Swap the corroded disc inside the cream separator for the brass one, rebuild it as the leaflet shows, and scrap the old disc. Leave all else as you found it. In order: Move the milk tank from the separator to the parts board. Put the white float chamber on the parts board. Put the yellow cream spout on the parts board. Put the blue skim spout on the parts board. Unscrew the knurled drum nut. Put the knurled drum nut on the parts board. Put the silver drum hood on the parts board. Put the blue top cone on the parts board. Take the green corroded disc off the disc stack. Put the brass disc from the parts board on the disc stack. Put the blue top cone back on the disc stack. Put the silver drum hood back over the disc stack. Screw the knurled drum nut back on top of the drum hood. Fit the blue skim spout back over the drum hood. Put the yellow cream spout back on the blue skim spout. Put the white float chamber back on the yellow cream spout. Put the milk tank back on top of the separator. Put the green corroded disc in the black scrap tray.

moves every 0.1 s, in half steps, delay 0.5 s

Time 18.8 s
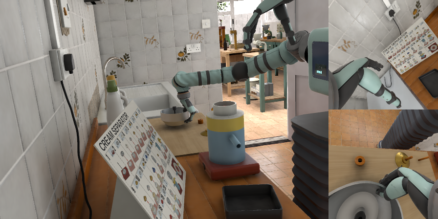C514 R516615649465587536562550439000t514532603i520544605m505544605e586559639 L555515426500600500599500512081t513510603i518411604m503410605e637509403

hold
hold
R501494497
R500494496
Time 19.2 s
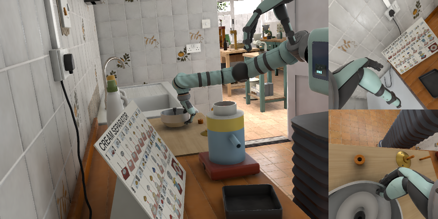C514 R516617649465586536562550439000t514532603i520544605m505544605e586560639 L555515426500600500599500512081t513510603i518411604m503410605e637509403

hold
hold
R504500499t500508498m499494497
R504504499t500503499i499496499m500497499
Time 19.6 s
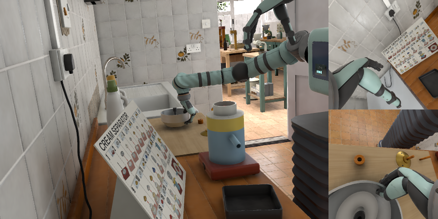C514 R516617649465586536562550439000t514532603i520544605m505544605e586560639 L555515426500600500599500512081t513510603i518411604m503410605e637509403

R503502501t500499500i500501500m500501500
R503500501i500501500
R502498499t500498500i500502500m500502500
R502496499t500498500i500502500m500502500
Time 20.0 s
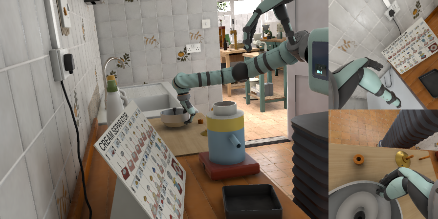C514 R516616648465586536561550439000t514532603i520544605m505544605e586560639 L555515426500600500599500512081t513510603i518411604m503410605e637509403

R502494499t500495500i500505500m500505500
R503494501t500488500i500512500m500512500
R503492501t500485501i500516500m500515500
R502488499t499490501
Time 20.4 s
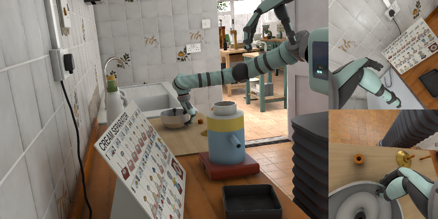C514 R516617648465586536561551439002t513531604i521545606m505545605e586561638 L555515426500600500599500512081t513510603i518411604m503410605e637509403

R502472499m500507500
R504454499
R504434499
R503422492498502501500m500501500
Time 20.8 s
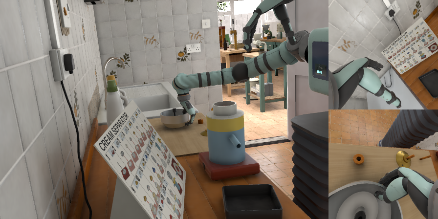C514 R516617648465586536561551440017t513523604i521553606m505553605e586560639 L555515426500600500599500512081t513510603i518411604m503410605e637509403

R508430471496510500500t500494500i499506500m500506500
R514444448493518498500t500489500i499511500m500512500
R519454426489524498500t500484500i500516500m500516500
R522456411487528499500t500482500i500518500m500518500
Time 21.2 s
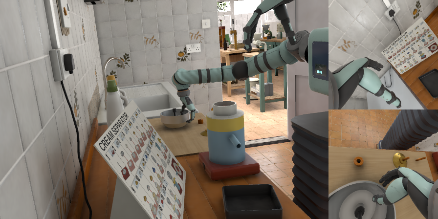C514 R516610648464586536561551440034t512516605i521563606m505562605e587558640 L555515426500600500599500512081t513510603i518411604m503410605e637509403

R523458404487530499500t500483498m500517500
R523458404487532499500i500509498
R523458404485532499500i500505499e495494498
R523458404485532499500e491496493
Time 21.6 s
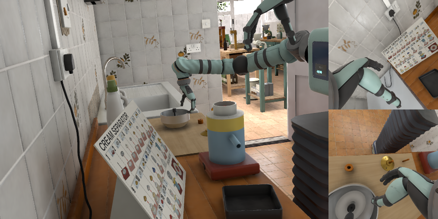C514 R518596640468587536555549432049t512509605i520570606m505570605e588553644 L555515426500600500599500512081t513510603i518411604m503410605e637509403

R523458404484532497500
R521456402484532497500
R522458404485532499500
R523458404485532499500
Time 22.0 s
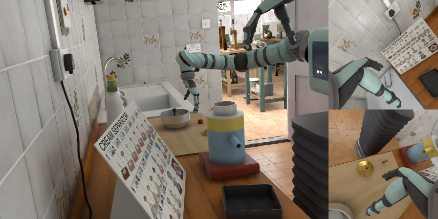C514 R522587619476591535538542418081t512491604i520586605m505589606e588549646 L555515426500600500599500512081t513510603i518411604m503410605e637509403

R523458404485532499500
R523456404485530499500
R523456404485530499500e471492468
R523458402485532499500e469496464
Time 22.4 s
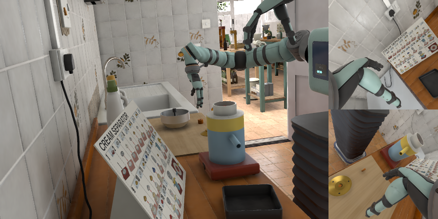C514 R527579598485594530517533407081t512490603i520589604m505590605e586547644 L555515426500600500599500512081t513510603i518411604m503410605e637509403

R523460404485532499500e468490461
R523462404485532499500e469488458
R523468404485532499500e470490454
R525476401485532499500e469494447
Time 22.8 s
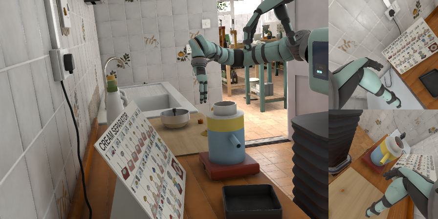C514 R532570577491597524495523403081t512490603i520589604m505590605e582544641 L555515426500600500599500512081t513510603i518411604m503410605e637509403

R526484400485532499500
R525490403485532499500
R524494410485530501500
R520496422487526500500
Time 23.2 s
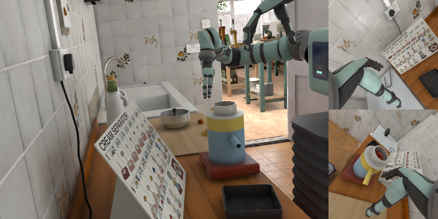C514 R537562555497599515471514405081t512490603i520589604m505590605e575542632 L555515426500600500599500512081t513510603i518411604m503410605e637509403

R514506448491518499500
R510514475494510500500
R506510493
hold
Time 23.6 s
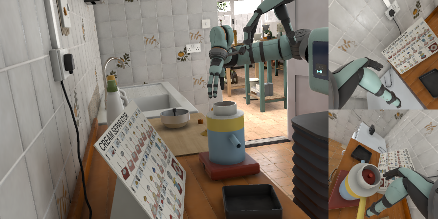C514 R542559533500600506449505414081t512490603i520589604m505590605e568539620 L555515426500600500599500512081t513510603i518411604m503410605e637508403

hold
hold
hold
hold
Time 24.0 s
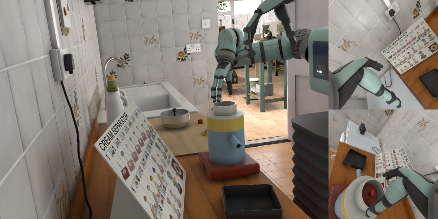C514 R544561522501600501439501421081t512490603i520589604m505590605e565540612 L555515425500600500599500512081t513510603i518411604m503410605e637508403

R501498504
hold
R502498506
hold
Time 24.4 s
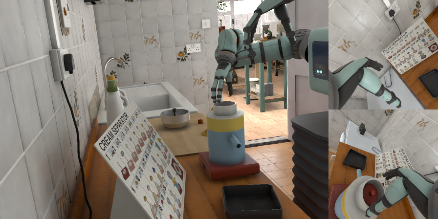C514 R545562522500600500439500421081t512490603i520589604m505590605e565540611 L555515426500600500599500512081t513510603i518411604m503410605e637508403

hold
hold
hold
R503512503
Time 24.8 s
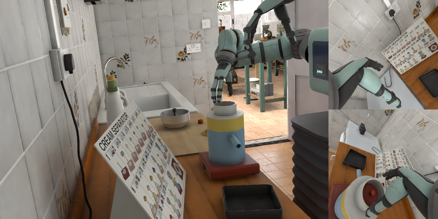C514 R544562522500600500439500421081t512490603i520589604m505590605e565540612 L555515426500600500599500512081t513510603i518411604m503410605e637508403

R505526502501502502500t500508501i500494501m500497499e503528497
R505530502t500510501i500491501m500495500e504530499
R503526503
R501514504t500502500i500494500m500494500
Ri500499501
Rt500502501i500497501m501500500
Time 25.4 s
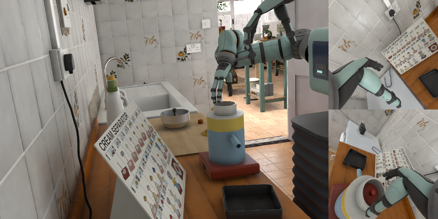C514 R545563522500600500439500421081t512490603i520589604m505590605e566541612 L555515426500600500599500512081t513510603i518411604m503410605e637508403

Rt500511501i499493501m500498500
Rt501520501i499489501m500494501
Rt501525500i499488501m500490500
hold
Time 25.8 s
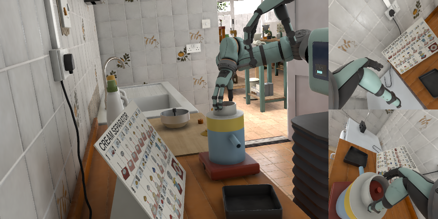C514 R545568523499600500438500421074t512497604i520583605m505585605e566546612 L555515426500600500599500512081t513510603i518411604m503410605e637509403

Ri499487501
Rt501522500
hold
R501496502
R501484504
R500468506
R493462515500504500500
R482466526500508500500
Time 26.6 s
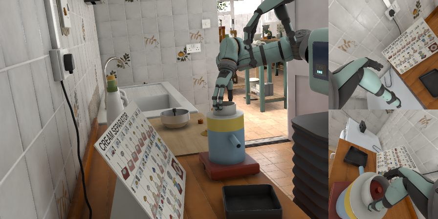C514 R545569523500600500438500421072t513499604i521582605m505583605e566546612 L555515426500600500599500512081t513510603i518411604m503410605e637509403

R469476544498512501500
R456490559500516500500
R444496572500518500500
R439496581500522500500
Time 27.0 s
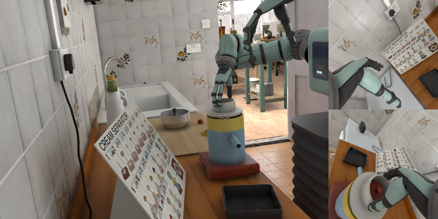C514 R544565523500600501438500421072t513499604i521582605m506583605e566543612 L555515426500600500599500512081t513510603i518411604m503410605e637509403

R437498583500522500500e519506540
R439498581501522502500
R444504572501520502500
R451508563500518500500
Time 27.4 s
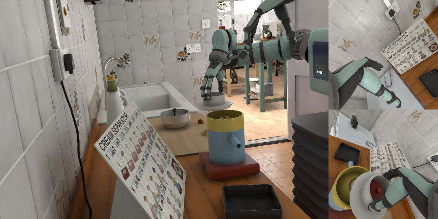C514 R536561533500600500431500428072t513499604i521582605m506583605e567540618 L555515426500600500599500512081t513510603i518411604m503410605e637509403

R454522560500518500500
R454536560501518502500
R451548563501518502500
R450556566501518502500
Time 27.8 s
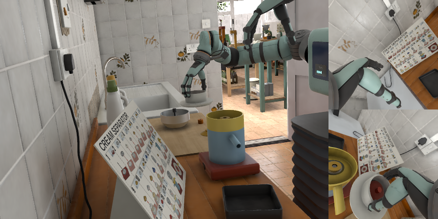C514 R522562551500600500420500441072t513499604i521582605m506583605e572541627 L555515426500600500599500512081t513510603i518411604m503410605e637509403

R450560566501518502500
R451562563502518499500
R451560563502518499500
R451560563501518502500
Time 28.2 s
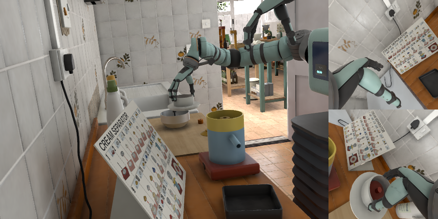C514 R511568564500600500412500452072t513499604i521582605m506583605e575543632 L555515426500600500599500512081t513510603i518411604m503410605e637509403

R451562563501518502500
R451562563501518502500
R451560561501518502500
R454556558501518502500
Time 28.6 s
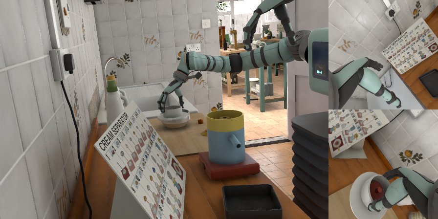C514 R499582578501600500407501464072t513499604i521582605m506583605e577549633 L555515426500600500599500512081t513510603i518411604m503410605e637509403

R461548549501514502500
R469540537501510502500
R482532522501506502500
R494528507501504502500
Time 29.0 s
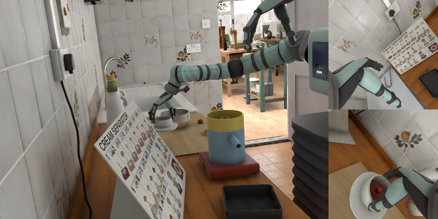C514 R488597593501600500403501477072t513499604i521582605m506583605e577554631 L555515426500600500599500512081t513510603i518411604m503410605e637509403

R501524502
R502520499
R502508499
hold
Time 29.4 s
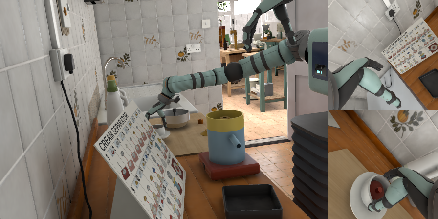C514 R480608603501600500401501487072t513499604i521582605m506583605e574557624 L555515426500600500599500512081t513510603i518411604m503410605e637509403

R504496499
hold
R503498501t500517500i499490501m500493500
R503500501t500506500i500497500m500498500
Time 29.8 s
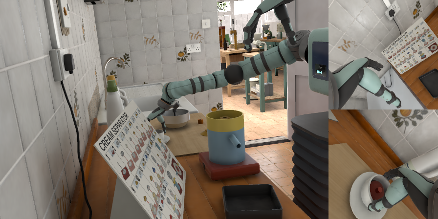C514 R479614603500600501401500488072t513499604i521582605m506583605e574559621 L555515426500600500599500512081t513510603i518411604m503410605e637509403

R503502501t500499500i500501500m500501500
Rt500499500i500501500m500501500
R504496499t500498500i500501500m500501500
R504492499t500498500i500502500m500502500
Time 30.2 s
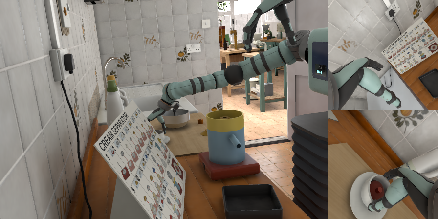C514 R479614603500600501401500488072t513499604i521582605m506583605e574559621 L555515426500600500599500512081t513510603i518411604m503410605e637509403

R503486501t501494499i500505499m500505500
R504472499t501493499i499505499m500504500
R508458493500498500500t500504501i499495501m500496500
R520448473501494497500t500514501i499485501m500488500
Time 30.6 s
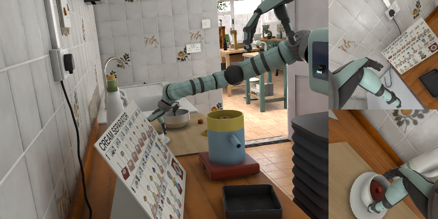C514 R479615603500600501401500488076t512496604i521584604m506585605e574560620 L555515426500600500599500512081t513510603i518411604m503410605e637509403

R533448451501488497500t500516501i500483501m500488500
R544450434502484495500t500512500i500486500m500488500
R549452421502482495500t500510499i500488500m500488500
R552452416502482493500t500513500i500487500m500488500
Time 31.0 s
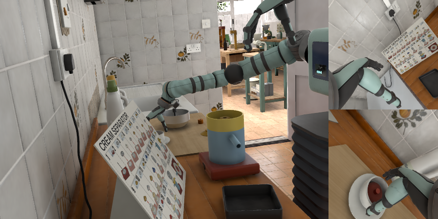C514 R479611603500600501401500488081t513490603i520589604m506589605e574559621 L555515426500600500599500512081t513510603i518411604m503410605e637509403

R554452416502480493500t500514500i500488500m500488500
R552452416502480493500t500511500i500489500m500488500
R552454416502482493500t500508500i500496500m500489500
R551454414502482493500t500503500i500496500m500495500
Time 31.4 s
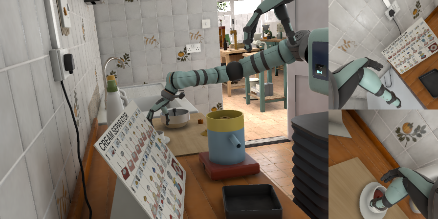C514 R487600591502600503402503478053t513507605i520570605m506575605e575557626 L555515426500600500599500512081t513510603i518411604m503410605e637509403

R554454416502480493500t500503500m500496500
R554452416502480495500t500503499i500497500m500498499
R552452416502480495500t500501500i500499500m500498500
R552454416502480493500t500505499i500498500m500498500
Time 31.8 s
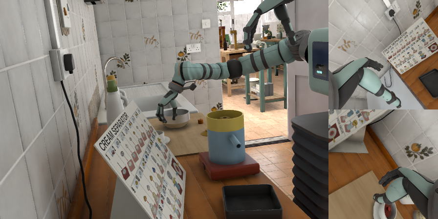C514 R497590573506600505407507465025t513521605i520556605m506560605e574554626 L555515426500600500599500512081t513510603i518411604m503410605e637509403

R552456416502482493500t501511497i499495498m500495498
R554460416502482493500t500499500i500501500m500500501
R555468413502480493500t500497501m500501501
R555476413502480495500
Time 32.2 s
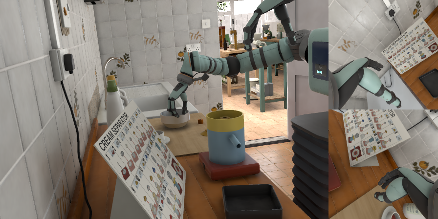C514 R509580554509599508413512452017t513524604i520553605m505555605e570550620 L555515426500600500599500512081t513510603i518411604m503410605e637509403

R555482413502480495500t500497501m500501500
R551488421502482495500
R545494432502484495500
R531504456500488496500
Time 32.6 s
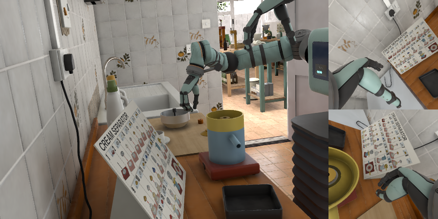C514 R520572535512599512421517441010t513529603i520551604m506552605e565544610 L555515426500600500599500512081t513510603i518411604m503410605e637509403

R518510478
R507510495
R503502501
hold
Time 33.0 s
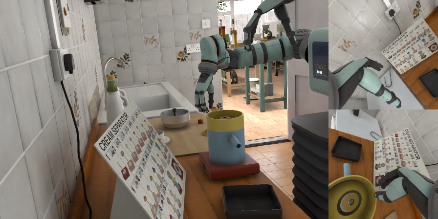C514 R531569516514598516431521430016t513525605i520554605m506554605e563540595 L555515426500600500599500512081t513510603i518411604m503410605e637509403

hold
R503514503500498500500
R503532503t500503500i500498500m500497500
R501538504t500505500i500496500m500495500
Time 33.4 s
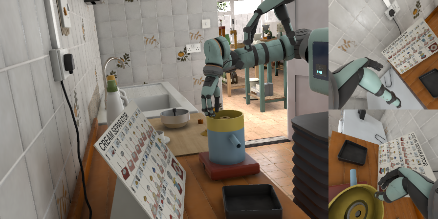C514 R534571511515597517435523428017t513525605i520554605m506554605e563540590 L555515426500600500599500512081t513510603i518411604m503410605e637509403

R501536504t500505500i500496500m500495500
R501520504t500505500i500496500m500495500
Rt500505500i500495500m500495500
Rt500505500m500495500
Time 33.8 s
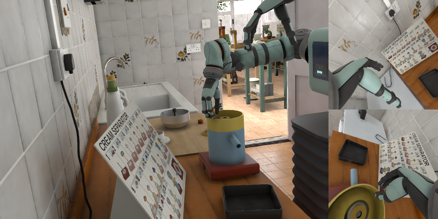C514 R534574511515597517435523427017t513525605i520554605m506554605e563541590 L555515426500600500599500512081t513510603i518411604m503410605e637509403

Rt500505500i500495500m500494500
Rt500500499i500495500m500499500
Rt500503499i500498500m500498499
Rt500509497i499499499m499496497
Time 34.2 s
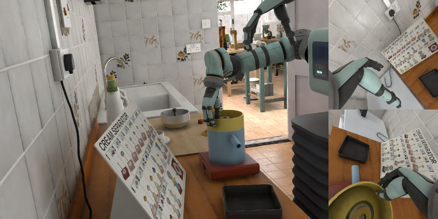C514 R534580511515597517435523427006t513530605i520550605m506548605e564546590 L555515426500600500599500512081t513510603i518411604m503410605e637509403

Rt501514495i498497498m499494497
Rt501516494i498495497m499493496
hold
R503494503
